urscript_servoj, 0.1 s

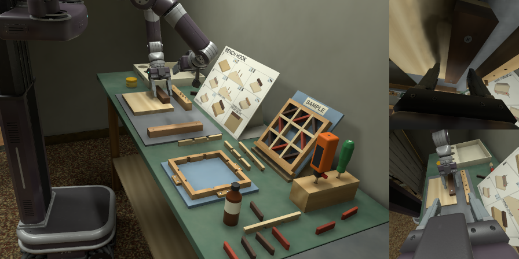R joints 14 84 4 48 -131 -84 38, 532 -138 223, -20 82 -53, 97 24 1, 68. L joints -5 81 13 80 -79 -31 11, 465 38 51, 13 -51 -85, 97 26 -1, 66. Torso joints 905. Base. Camera 323 -1449 637, 18 87 -45, 98 -17 6
servoj([0.2499, 1.4708, 0.0629, 0.8388, -2.2950, -1.4643, 0.6551]) # right
rq_move(70) # right
servoj([-0.0949, 1.4117, 0.2308, 1.3982, -1.3810, -0.5330, 0.1930]) # left
rq_move(77) # left
set_torso([0.905])
set_base([0.000, 0.000, 0.0000])

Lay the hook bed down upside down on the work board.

servoj([-0.0953, 1.4081, 0.2356, 1.3995, -1.3702, -0.5318, 0.1803]) # left
rq_move(170) # left
set_base([0.000, 0.000, -0.0001])
